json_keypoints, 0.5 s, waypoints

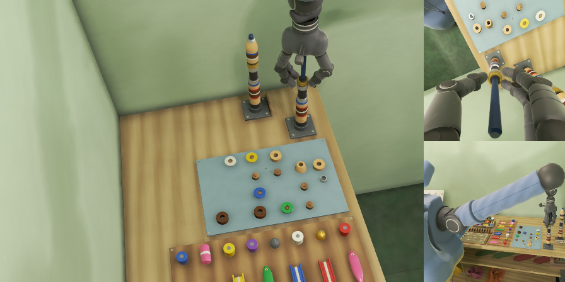R 514 -729 202, -1 0 -100, 93 -38 -1, 28, tips 0 -26 176, 15 24 177, -15 25 178. Base. Camera 696 201 1220, 5 -60 -80, -99 6 -11
{"arm": {"points": [515.3, -729.4, 322.4, 492.2, -720.2, 202.6, 536.3, -738.3, 202.2], "thumb": [0.0, -25.6, 176.4], "index": [15.2, 24.5, 177.5], "middle": [-15.2, 24.9, 177.8]}, "base": [0.0, 0.0, 0.000]}

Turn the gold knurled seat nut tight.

{"arm": {"points": [514.2, -731.2, 323.7, 492.0, -746.1, 203.8, 535.3, -717.0, 203.5], "thumb": [0.0, -27.5, 176.4], "index": [15.2, 26.3, 177.5], "middle": [-15.2, 26.6, 177.8]}}
